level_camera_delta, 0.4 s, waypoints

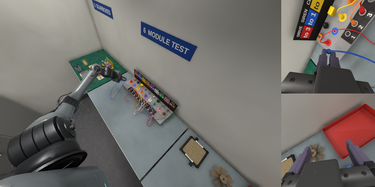R 501 579 -218, 72 67 20, 27 0 -96, 94. L -154 651 627, 49 77 41, -38 61 -69, 11. Base. Head 50 55. Camera 802, 0 82 58, 100 0 0

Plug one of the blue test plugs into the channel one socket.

R500499500 L520497470451448481489 B500500500
